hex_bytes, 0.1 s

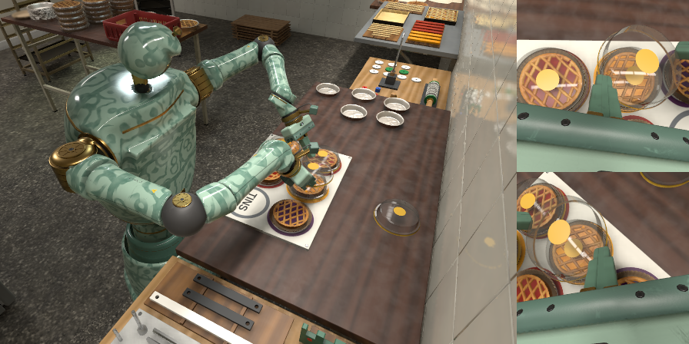R 164 687 737, 57 76 32, 48 0 -88, 0. L 180 686 875, 48 77 -42, -66 0 -75, 0. Base. Camera 790, 0 66 75, 100 0 0

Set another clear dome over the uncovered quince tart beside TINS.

800800800800800800FFF800800800800800800FFC6AF8007FD
